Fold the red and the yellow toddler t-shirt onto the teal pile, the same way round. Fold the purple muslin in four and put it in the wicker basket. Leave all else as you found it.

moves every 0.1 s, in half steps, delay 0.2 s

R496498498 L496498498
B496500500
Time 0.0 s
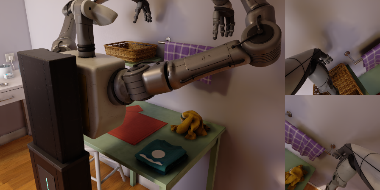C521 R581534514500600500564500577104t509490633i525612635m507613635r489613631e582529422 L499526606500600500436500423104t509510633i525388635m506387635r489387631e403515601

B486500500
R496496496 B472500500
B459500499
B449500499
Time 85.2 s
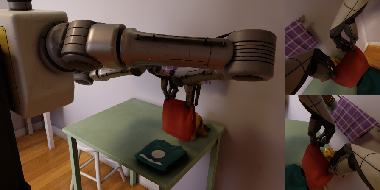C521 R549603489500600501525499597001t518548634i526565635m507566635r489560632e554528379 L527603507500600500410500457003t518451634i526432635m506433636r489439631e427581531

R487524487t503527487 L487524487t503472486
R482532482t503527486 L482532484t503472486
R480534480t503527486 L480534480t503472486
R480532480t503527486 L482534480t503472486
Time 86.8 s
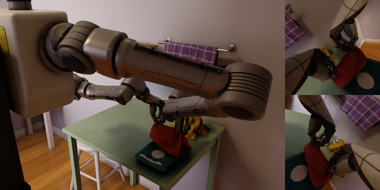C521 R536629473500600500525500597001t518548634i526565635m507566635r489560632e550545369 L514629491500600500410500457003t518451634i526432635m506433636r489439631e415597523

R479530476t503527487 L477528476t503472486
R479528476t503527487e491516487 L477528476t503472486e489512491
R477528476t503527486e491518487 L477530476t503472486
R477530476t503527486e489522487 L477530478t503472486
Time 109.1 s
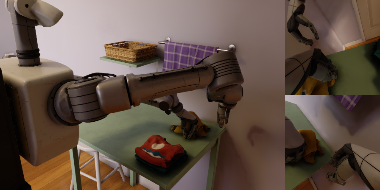C521 R595640512500600500525500597026t515530634i524572635m507572635r489572631e554548418 L557661517501600500402501520000t517457636i526446636m507445636r489449631e445598528

Lt504468484i495518491m499510495
Lt503471486i496521491
Lt503471485m500505497
Lt503473486
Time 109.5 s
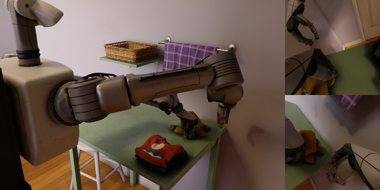C521 R595640512500600500525500597026t515530634i524572635m507572635r489572631e554548418 L557662518501600500402501520000t518452634i523443636m506450633r489450631e445598528

Lt503473486
Lt503473486
Lt503473486i494520491
Lt503472486
Lt503472486
Lt503472486
Lt503473486
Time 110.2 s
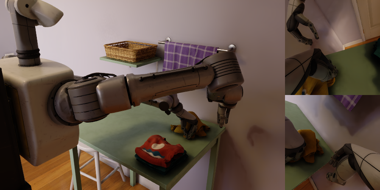C521 R595640512500600500525500597026t515530634i524572635m507572635r489572631e554548418 L557662518501600500402500520000t518450634i527445636m506452632r489450631e445598528

Lt503473486
Lt503473487
Lt503473487
Lt503473487
Lt503472486
Lt503472486
Lt503472486
L494500497t503472486
L492492497500496500500t503473486
L487482495500492500500t503473486
L477472492500486500500t503473486
L467472492500480500500t503473486e475502533
L458478488498478500500t503473486
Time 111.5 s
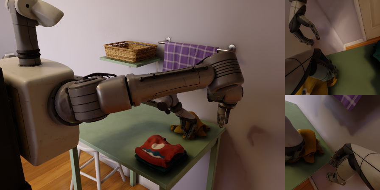C521 R595640513499600500525500597026t515530634i524572635m507572635r489572631e554548418 L555660517500600500401500516000t518450634i527445636m506452632r489449631e443598530

L456486487498480500500t503473486
L454492487500482500500t503473486
L455494489500486500500t503473486
L459494490500488500500t503473486
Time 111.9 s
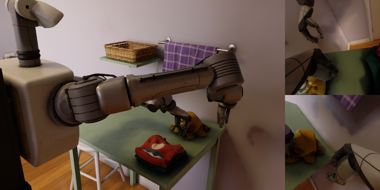C521 R595640513500600500525500597026t515530634i524572635m507572635r489572631e554548418 L547656515501600500400501501000t519450634i527445636m506452632r489449631e436600538

L467496492500490500500t503473486
L475498495500492502500t503473486
L481498496t499504501i498500499m500493503r500496500
Lt499505501i498499500
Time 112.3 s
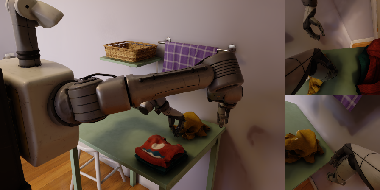C521 R595640512500600500525500597026t515530634i524572635m507572635r489572631e554548418 L539655513501600500400501492000t519450634i527445636m506452632r489449631e430605541

L496498498t499505500
Lt500502500i499503499
Lt500500499i499504499
Lt500499500i499504499m500495503
Lt500499500
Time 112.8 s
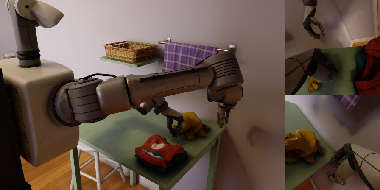C521 R595640513500600500525500597026t515530634i524572635m507572635r489572631e554548418 L538655513500600500400500491000t518452633i526442637m506451632r489445631e429605542

hold
L504494502500504498500t499504500i500500499m500491503r500496500
L511490505500510498500t498514500i501492500m500485503r500488501
L519488508500516500500t497519500i501484501m500481503r500484501
L527488511500522500500t497517500i500487500m500487500r500489500
L531490511500528500500i499492499m500491500r500493499
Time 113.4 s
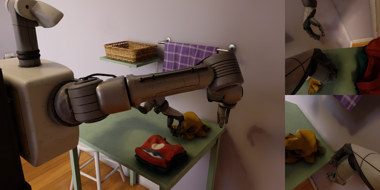C521 R595640513500600500525500597026t515530634i524572635m507572635r489572631e554548418 L539654513501600500400501494000t518456633i526441636m506442635r489440631e430604542

L532492513500530500500t499504501
L532494515500526498500
L532500515498524498500t500499501i499500500
L532506513500522500500t500499500
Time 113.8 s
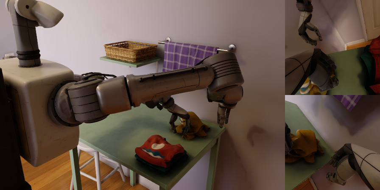C521 R595640513500600500526500597026t515530634i524572635m507572635r489572631e554548418 L546653516500600500401500514029t515473634i526427636m506428636r489428631e435597540

L530510513500522500500t500498500m501500500
L521518508500520498500t500499500
L511524507502514498500
L504526504
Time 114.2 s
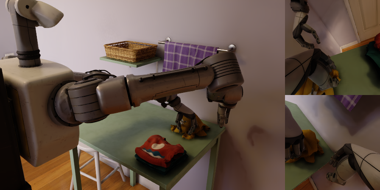C521 R595640513500600500525500597026t515530634i524572635m507572635r489572631e554548418 L554655518500600499405500531029t515472634i525427636m506427636r489427631e443593534

L500524502500502500500
L498520500
L496514498
L494508499
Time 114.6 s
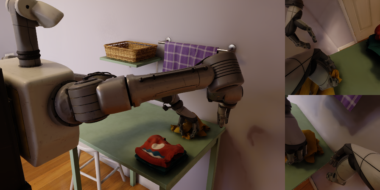C521 R595640513500600500525500597026t515530634i524572635m507572635r489572631e554548418 L556660520500600499407500537028t515471634i525427636m507427636r489427631e446594528

Lr500499501
hold
hold
Li500500499m500498501r500498501
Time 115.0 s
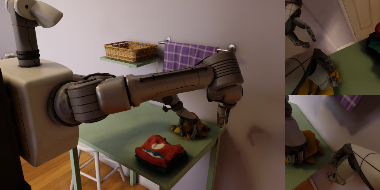C521 R595640512500600500525500597026t515530634i524572635m507572635r489572631e554548418 L556661520501600500407501537027t515472634i525428636m507428635r489428631e447595527

Lt501496500i500505500m500502501r500503500
Lt501494500m500504501r500505500
L494508501i500505500
Lt501495500i500506500m500504501r500505500
Lt501495500i500506500m500504501r500505500
Lt501495500i500506500m500504501r500505500
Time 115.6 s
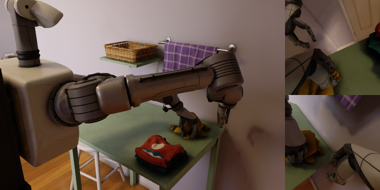C521 R595640512500600500525500597026t515530634i524572635m507572635r489572631e554548418 L557661519501600500407501537020t515468635i525432636m507432635r489431631e447595527

L492508501t501494500i500507500m500504501r500505500
Lt501494499i500507499m500505500r500505500
Lt501494499i500508499m500505500r500505500
Lt501493500i499507499m499500500r500505500
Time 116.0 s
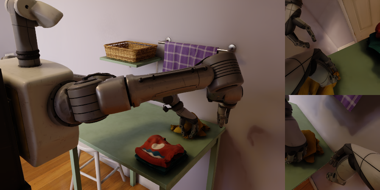C521 R595640512500600500525500597026t515530634i524572635m507572635r489572631e554548418 L557661519501600500407501537009t516463635i525439636m507438635r489437631e447595527

Lt500498499i499507498m500499500r500505500
Lt501491497i498506498m500503499r500507500
Lt502479492i497512495m500508498r500506500
Lt504469487i495517492m499510496
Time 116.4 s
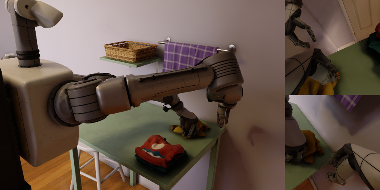C521 R595640512500600500525500597026t515530634i524572635m507572635r489572631e554548418 L557661520501600500407501537003t516461636i526444636m506439635r489443631e447595527

Lt504467486i495518492m499510496
Lt504469486
Lt503470486i492514493
Lt503470486i491515493
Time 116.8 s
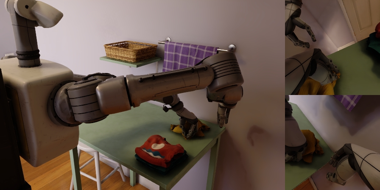C521 R595640512500600500525500597026t515530634i524572635m507572635r489572631e554548418 L557661520501600500407501537000t517458634i530447635m506442635r489449631e447595527

Lt503471486
Lt503471486
Lt503471486m500509496
Lt503471487
Lt503471487
Lt503471487
Lt503471487
Lt503471486m500510496
Lt503471486i491516493
Lt503471487
Lt503471487
L492510501t503472487i494520491
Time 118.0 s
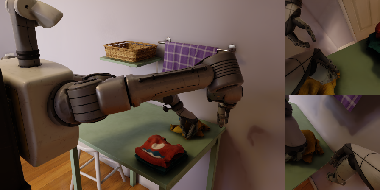C521 R595640512500600500525500597026t515530634i524572635m507572635r489572631e554548418 L557661520501600500407501537000t518456634i528445636m506442635r489449631e447595527

Lt503472487
Lt503472487
Lt503472487
L492508501t503472487
L492502499500496500500t503472487
L490494499500494500500t503472487e495494511
L484482498500492502500t503472487
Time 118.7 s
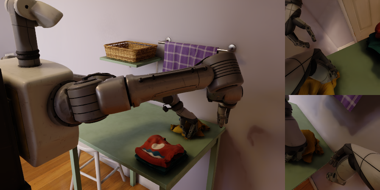C521 R595640512500600500525500597026t515530634i524572635m507572635r489572631e554548418 L557661519501600500407501537000t518455634i525442637m506442635r489449631e447595527

L477474492500488500500t503473487
L471476489500484500500t503473486
L468482487500480500500t503473486
L466488488500480500500t503473486
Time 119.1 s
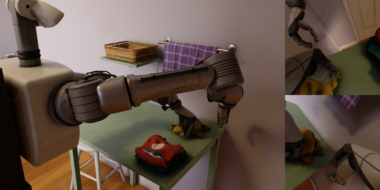C521 R595640513499600500525500597026t515530634i524572635m507572635r489572631e554548418 L554658519501600500405501530000t518454634i524442637m506442635r489449632e443594533

L466492488500484500500t503472487i496522490
L466494488498486500500t503472487
L466494488498488500500t503472487
L468494487500490500500t503473487
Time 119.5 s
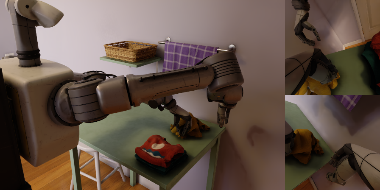C521 R595640512499600500525500597026t515530634i524572635m507572635r489572631e554548418 L547656516501600500401501517000t518455634i525443637m506442635r489449632e437596540

L473496491500492500500t503473487i494520491
L481498492500494500500t503473487
L487498495500496500500t503473487
L492498497t503473487
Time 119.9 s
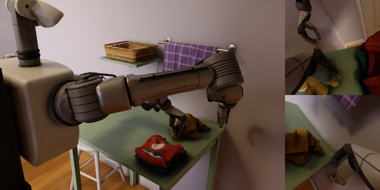C521 R595640512499600500525500597026t515530634i524572635m507572635r489572631e554548418 L542655514501600500400501510000t518454634i527445636m506442636r489449632e431599543

Lt503473487m500510495
L496498500500500502500t503473487
Lt503473487
L498498498500500500500t503473487
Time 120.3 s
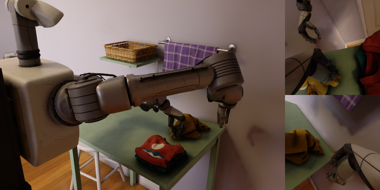C521 R595640512499600500526500597026t515530634i524572635m507572635r489572631e554548418 L541655514501600500400501508000t518454634i527446636m506442636r489449632e430600544

Lt503473487
Lt503473487
Lt503473487
Lt503473487
Lt503473487
Lt503473487
Lt503473487
Rt500498500i500501500m500501500r500501500 Lt503473487
R493502507500498498500 Lt503473487
R490506517500496498500 Lt503473487
R487512532500494500500 Lt503473487
